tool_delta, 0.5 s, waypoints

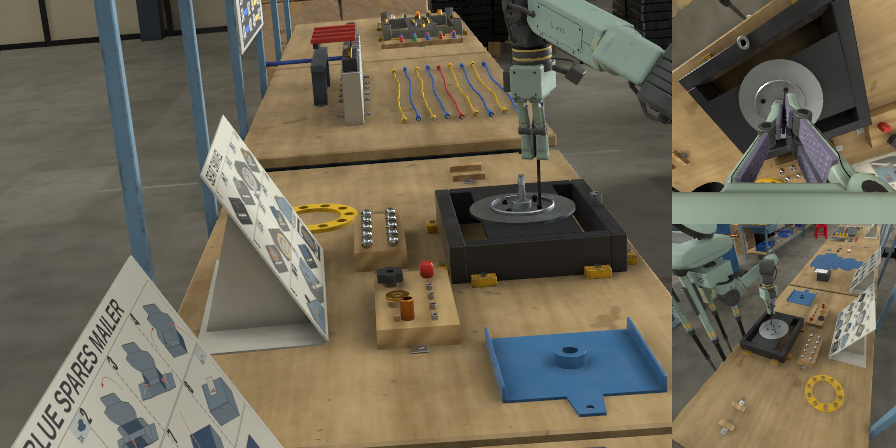R 300 437 1761, 2 100 3, -47 4 -88, 4. Base. Camera 614, -3 29 96, 100 9 0

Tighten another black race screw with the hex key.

R500499499500502542496
